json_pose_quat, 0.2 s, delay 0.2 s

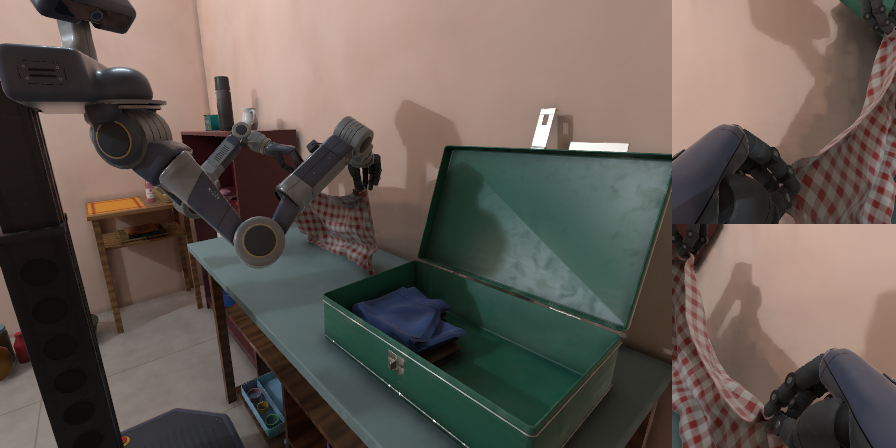R 608 -220 273, 30 27 -91, 67 62 40, 0, tips 16 47 122, 26 53 125, 4 53 125, -13 47 122, -28 50 109. L 605 145 274, 31 -27 -91, -68 60 -41, 0, tips 15 -51 120, 23 -54 124, 3 -53 124, -13 -50 121, -28 -52 109. Base. Camera 5 -975 450, 54 79 -28, 82 -57 -3
{"right": {"position": [0.608, -0.220, 0.273], "rotation": [0.084, 0.394, 0.896, 0.189], "gripper": 0.000, "thumb": [0.016, 0.047, 0.122], "index": [0.026, 0.053, 0.125], "middle": [0.004, 0.053, 0.125], "ring": [-0.013, 0.047, 0.122], "little": [-0.028, 0.050, 0.109]}, "left": {"position": [0.605, 0.145, 0.274], "rotation": [0.087, -0.402, 0.892, -0.190], "gripper": 0.000, "thumb": [0.015, -0.051, 0.120], "index": [0.023, -0.054, 0.124], "middle": [0.003, -0.053, 0.124], "ring": [-0.013, -0.050, 0.121], "little": [-0.028, -0.052, 0.109]}, "base": [0.000, 0.000, 0.000]}

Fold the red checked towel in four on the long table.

{"right": {"position": [0.567, -0.220, 0.242], "rotation": [0.074, 0.389, 0.903, 0.170], "thumb": [0.018, 0.067, 0.111], "index": [0.020, 0.038, 0.119], "middle": [0.005, 0.046, 0.121]}, "left": {"position": [0.564, 0.144, 0.243], "rotation": [0.077, -0.397, 0.899, -0.171], "thumb": [0.019, -0.066, 0.112], "index": [0.020, -0.041, 0.119], "middle": [0.004, -0.047, 0.121]}}
